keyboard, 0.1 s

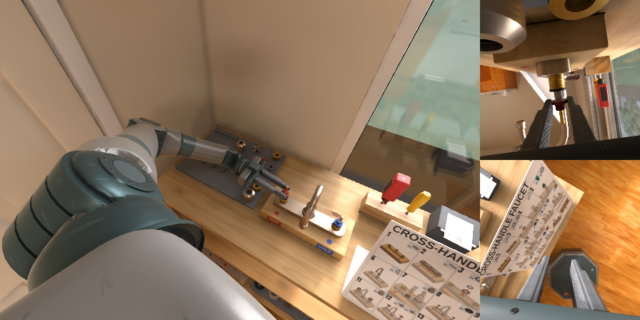R 487 408 -5, 0 100 0, -21 0 -98, 40. L 162 692 461, 83 17 -53, 54 1 84, 28. Base. Head 47 48. Camera 815, 0 75 67, 100 0 0

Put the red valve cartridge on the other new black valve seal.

L> x9
